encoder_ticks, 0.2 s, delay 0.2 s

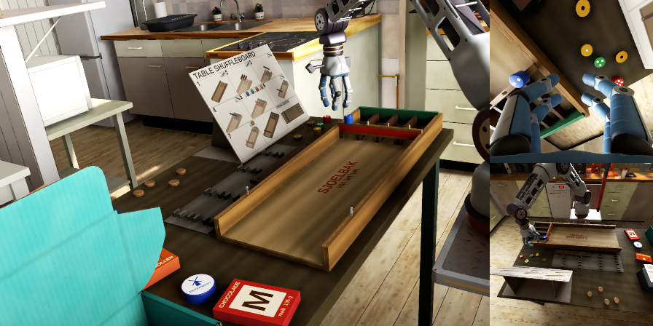R joints 34 38 80 0 62 3, 833 -355 104, -1 0 -100, 80 -60 -1, 35, tips 19 -25 147, 18 25 147, -18 24 147, -18 -24 146. Torso joints 362. Base. Camera 227 961 543, 55 -74 -39, -82 -55 -12
2430,2483,2963,2047,2751,2088,35,19,-25,147,18,25,147,-18,24,147,-18,-24,146,362,0,0,2048

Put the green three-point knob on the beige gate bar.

2429,2600,2795,2049,2800,2150,35,19,-25,147,18,25,147,-18,25,146,-18,-24,146,362,0,0,2048
